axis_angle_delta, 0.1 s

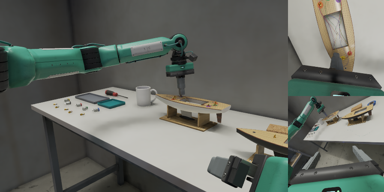R 608 -66 975, -2 90 -43, 89 -18 -42, 110. L 620 661 919, 7 -8 -99, -94 -34 -4, 0. Camera 477 -300 1153, -2 97 -25, 100 1 -4

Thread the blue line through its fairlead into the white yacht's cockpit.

right position: 0.0 0.0 0.0; rotation: 0.72 -0.69 -0.01 0.1
left position: 0.1 -0.2 -0.1; rotation: 0.08 0.12 -0.99 3.5; gripper: 1.0
